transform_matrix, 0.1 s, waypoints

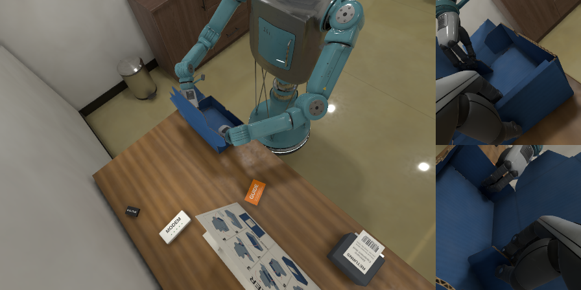R 579 -100 61, 27 4 -96, 43 89 15, 0, tips 16 39 123, 23 53 125, 4 50 124. L 544 113 37, 0 0 -100, -2 100 0, 4, tips 13 -35 125, 19 -53 124, 4 -55 122. Base. Camera 821 547 960, -21 -43 -88, -74 66 -14
right matrix: -0.862 0.429 0.269 0.579 0.454 0.890 0.036 -0.100 -0.224 0.153 -0.962 0.061; gripper: 0.000; thumb: 0.016 0.039 0.123; index: 0.023 0.053 0.125; middle: 0.004 0.050 0.124
left matrix: -1.000 -0.015 0.001 0.544 -0.015 1.000 0.000 0.113 -0.001 0.000 -1.000 0.037; gripper: 0.004; thumb: 0.013 -0.035 0.125; index: 0.019 -0.053 0.124; middle: 0.004 -0.055 0.122
base: 0.000 0.000 0.000

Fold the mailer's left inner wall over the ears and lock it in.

right matrix: -0.866 0.426 0.263 0.578 0.449 0.893 0.033 -0.100 -0.220 0.147 -0.964 0.056; thumb: 0.016 0.038 0.123; index: 0.021 0.056 0.125; middle: 0.004 0.052 0.124
left matrix: -1.000 -0.009 0.000 0.544 -0.009 1.000 -0.005 0.112 0.001 -0.005 -1.000 0.037; gripper: 0.000; thumb: 0.013 -0.051 0.120; index: 0.020 -0.044 0.121; middle: 0.004 -0.059 0.124
